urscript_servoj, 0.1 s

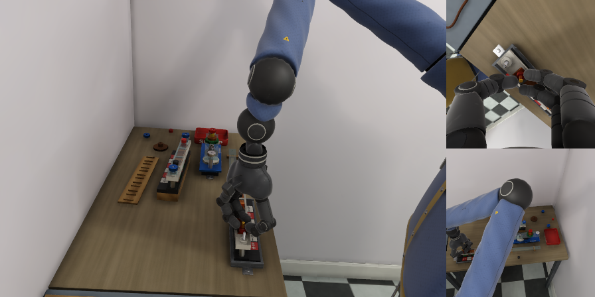R joints 120 6 -117 126 -55 12 -137, 510 86 70, -1 -2 -100, 96 -29 0, 4, tips 0 -16 159, 15 14 161, -15 8 158. Torso joints 591. Base. Camera 265 726 611, 40 -80 -45, -87 -48 8
servoj([2.1016, 0.1080, -2.0478, 2.2013, -0.9555, 0.2174, -2.3909])
rq_move(248)
set_thumb([0.000, -0.016, 0.159])
set_index([0.015, 0.014, 0.161])
set_middle([-0.015, 0.008, 0.158])
set_torso([0.591])
set_base([0.000, 0.000, 0.0000])

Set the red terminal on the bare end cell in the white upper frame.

servoj([2.0956, 0.1194, -2.0486, 2.2084, -0.9469, 0.1989, -2.3939])
rq_move(255)
set_thumb([0.000, -0.011, 0.156])
set_index([0.015, 0.007, 0.156])
set_middle([-0.015, 0.007, 0.158])
set_base([0.000, 0.000, -0.0002])
